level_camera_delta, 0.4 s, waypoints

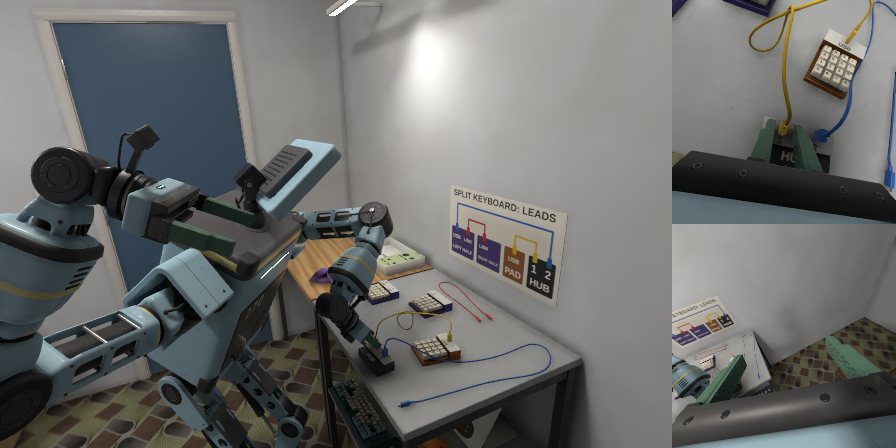R -147 146 460, 91 42 2, 3 -1 -100, 110. L 64 683 931, 55 79 27, 45 -1 -89, 25. Base. Camera 738, -2 31 95, 100 7 0

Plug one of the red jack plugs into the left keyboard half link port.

R500500500 L497498499500500500509 B500500500
